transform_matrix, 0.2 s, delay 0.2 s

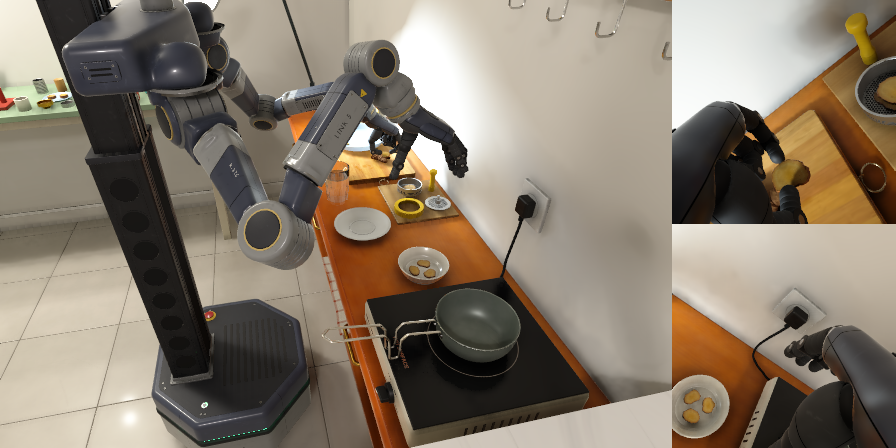R 491 -315 291, 0 0 -100, 100 0 0, 96, tips 15 -12 123, 21 106 124, 4 106 125, -13 107 122, -28 104 102. L 573 184 68, 0 -1 -100, -100 4 0, 12, tips 18 -27 107, 18 -65 108, 6 -45 64, -10 -42 57, -22 -42 52. Base. Camera 195 -991 688, 15 80 -58, 98 -20 -2
right matrix: 0.000 1.000 -0.002 0.491 1.000 0.000 0.001 -0.315 0.001 -0.002 -1.000 0.291; gripper: 0.096; thumb: 0.015 -0.012 0.123; index: 0.021 0.106 0.124; middle: 0.004 0.106 0.125; ring: -0.013 0.107 0.122; little: -0.028 0.104 0.102
left matrix: -0.036 -0.999 -0.003 0.573 -0.999 0.036 -0.006 0.184 0.006 0.002 -1.000 0.068; gripper: 0.012; thumb: 0.018 -0.027 0.107; index: 0.018 -0.065 0.108; middle: 0.006 -0.045 0.064; ring: -0.010 -0.042 0.057; little: -0.022 -0.042 0.052
base: 0.000 0.000 0.000

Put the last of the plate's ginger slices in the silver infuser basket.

right matrix: 0.000 1.000 -0.002 0.491 1.000 0.000 0.001 -0.316 0.001 -0.002 -1.000 0.291
left matrix: 0.500 -0.866 -0.001 0.599 -0.866 -0.500 0.001 0.094 -0.002 0.001 -1.000 0.064; gripper: 0.008; thumb: 0.018 -0.028 0.105; index: 0.019 -0.060 0.106; little: -0.021 -0.041 0.052
